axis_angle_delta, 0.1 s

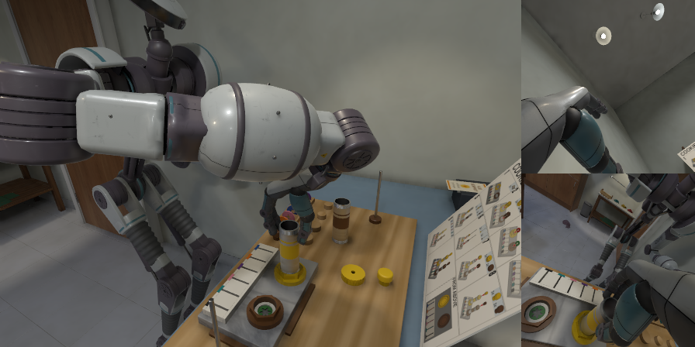R 643 -193 162, 0 1 -100, -98 21 0, 49, tips 22 23 153, 34 93 155, 9 92 155. L 477 313 249, 100 -1 -2, -2 9 -100, 119, tips 21 14 152, 30 -130 154, 6 -130 154. Base. Camera 876 -690 543, -47 79 -40, 87 49 -5

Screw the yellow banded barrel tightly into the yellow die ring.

right position: 0.1 -0.1 0.0; rotation: -0.04 -0.01 1.00 28.5; gripper: 4.9; thumb: 0.0 0.0 0.0; middle: 0.0 0.0 0.0
left position: 0.0 0.0 0.0; rotation: 0.03 0.15 -0.99 0.1; thumb: 0.0 0.0 0.0; index: 0.0 0.0 0.0; middle: 0.0 0.0 0.0
